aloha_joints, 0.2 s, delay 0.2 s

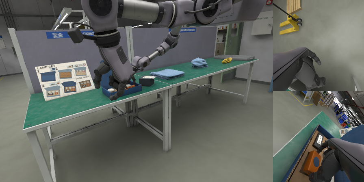R joints -27 46 94 32 -33 9, 334 -544 49, -6 -12 -99, 100 0 -6, 42, tips 15 7 124, 24 82 125, 5 45 63, -12 43 55, -28 40 51. L joints 64 -8 34 10 -106 145, 678 141 277, 31 -58 -75, 67 -43 61, 24, tips 15 -19 124, 23 -74 125, 5 -43 74, -11 -41 66, -27 -38 59. Torso joints 588. Base. Camera 760 548 410, -38 -86 -33, -90 43 -7
[1.123, -0.137, 0.592, 0.172, -1.844, 2.532, 0.25, 0.015, -0.019, 0.124, 0.023, -0.074, 0.125, 0.005, -0.043, 0.074, -0.011, -0.041, 0.066, -0.027, -0.038, 0.059, -0.470, 0.802, 1.643, 0.551, -0.582, 0.165, 0.43, 0.015, 0.007, 0.124, 0.024, 0.082, 0.125, 0.005, 0.045, 0.063, -0.012, 0.043, 0.055, -0.028, 0.040, 0.051, 0.588, 0.000, 0.000, 0.000]

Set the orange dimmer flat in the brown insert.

[1.125, -0.137, 0.589, 0.173, -1.843, 2.532, 0.25, 0.015, -0.019, 0.124, 0.023, -0.073, 0.126, 0.005, -0.043, 0.074, -0.011, -0.041, 0.066, -0.027, -0.038, 0.059, -0.500, 0.696, 1.612, 0.200, -0.457, 0.317, 0.27, 0.017, 0.023, 0.123, 0.023, 0.067, 0.124, 0.005, 0.045, 0.063, -0.012, 0.043, 0.055, -0.027, 0.040, 0.051, 0.588, 0.000, 0.000, 0.000]
